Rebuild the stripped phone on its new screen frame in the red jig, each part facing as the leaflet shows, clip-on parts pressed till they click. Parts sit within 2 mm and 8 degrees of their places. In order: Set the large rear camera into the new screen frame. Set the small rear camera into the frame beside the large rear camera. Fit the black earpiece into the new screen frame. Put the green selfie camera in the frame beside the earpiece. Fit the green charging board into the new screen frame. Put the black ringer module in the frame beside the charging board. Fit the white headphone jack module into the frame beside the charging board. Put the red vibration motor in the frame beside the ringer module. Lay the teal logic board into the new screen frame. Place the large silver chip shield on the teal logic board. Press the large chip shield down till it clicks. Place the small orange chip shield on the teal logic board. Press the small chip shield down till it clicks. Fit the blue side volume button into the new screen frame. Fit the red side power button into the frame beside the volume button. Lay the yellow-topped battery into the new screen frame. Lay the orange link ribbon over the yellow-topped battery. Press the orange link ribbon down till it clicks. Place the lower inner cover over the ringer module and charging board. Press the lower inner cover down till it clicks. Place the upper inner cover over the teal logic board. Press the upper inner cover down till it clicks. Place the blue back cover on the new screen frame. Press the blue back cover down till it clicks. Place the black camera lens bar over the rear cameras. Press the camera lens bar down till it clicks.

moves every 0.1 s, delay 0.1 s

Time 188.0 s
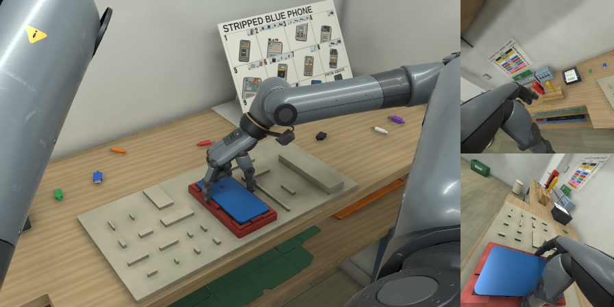C533 R497655452501600496403500478056t516497624i528594625m506545564r486543556e606590451 L434566343501600500590499456096t517513622i529394623m506393625r482393621e465561252

Rt500500501m500500501r500500501
Rt501500500i500503500m500499505r500499505
Rt500499500m500498507r500497506
R500496500i500502500m500499507r500498507
R500491500m500500506r500499505
R500490500
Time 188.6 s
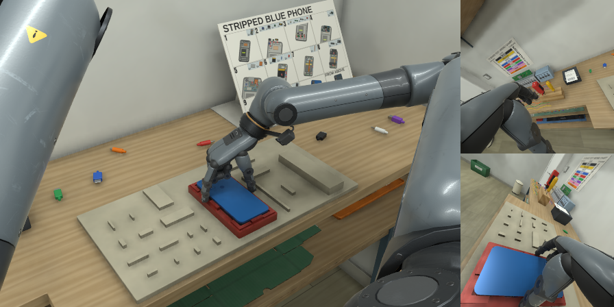C533 R497654452501600496403500478060t517494624i528598625m506543570r487540563e607589451 L434566343501600500590499456096t517513622i529394623m506393625r482393621e465561252

Rr500500502
Rm500500501
Rm500500501
hold
R501500499501500500500t500504500i499494500
R501501498504500501500t500509499i499489497
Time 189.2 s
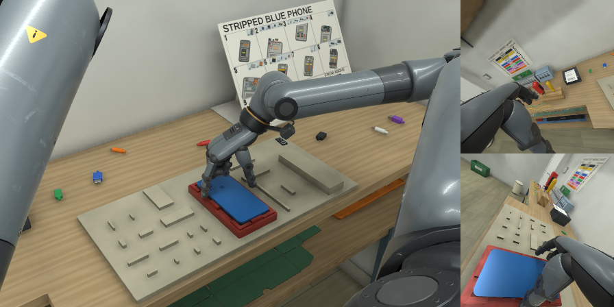C533 R497652452501600496403500478060t517494624i528598625m506544575r487540566e607588452 L434566343501600500590499456096t517513622i529394623m506393625r482393621e465561252

R501502498504500502500t500510496i499489494
R501502498502500501500t500509492i499489487
R501502498t500511486i499489487
R501503499t501510487i500496493
R502503499t500503494i500497497
